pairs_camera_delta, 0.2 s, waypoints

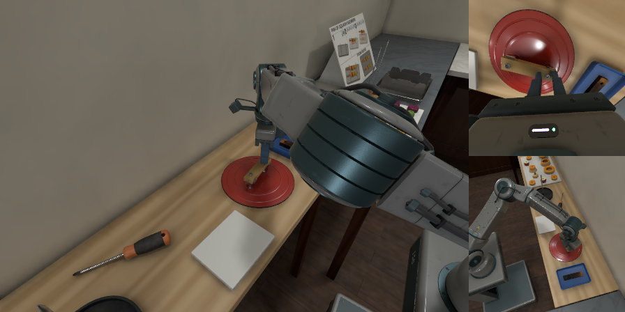R 87 1 701, 2 78 63, 21 -62 76, 21. Base. Camera 507, -2 -78 -63

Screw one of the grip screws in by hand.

position x=+1 y=+0 z=+0 rotation rx=-0.7 ry=-24.1 rz=-19.5 | base forward=+0 left=+0 turn_left=+0.0
